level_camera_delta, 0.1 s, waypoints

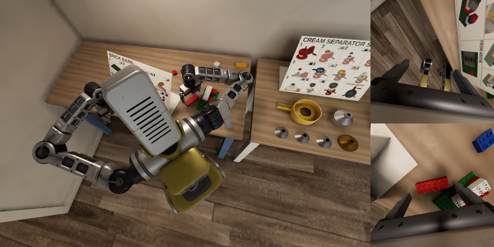R -47 845 544, 0 100 0, 78 0 63, 110. L -423 739 387, 0 100 0, 82 0 57, 110. Base. Camera 907, -9 92 39, 100 10 0

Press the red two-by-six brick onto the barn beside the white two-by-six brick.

R501538499500501500500 L500500500 B500500500
